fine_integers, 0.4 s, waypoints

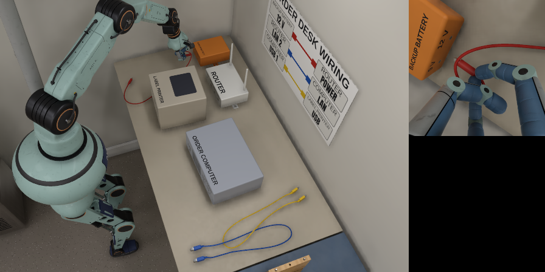R 544 392 56, 27 1 -96, -96 -4 -27, 14, tips 0 28 101, 8 1 135, -8 1 135. Base. Camera 186 -856 1308, 19 52 -83, 94 -34 1
54392,39187,5624,-21112,20333,-2862,1385,0,2805,10144,843,147,13458,-808,117,13466,0,0,0

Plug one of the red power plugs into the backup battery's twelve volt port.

56062,38486,3266,-21400,20246,-2642,0,0,2796,10151,-231,5,12837,301,-55,12789,1,0,0
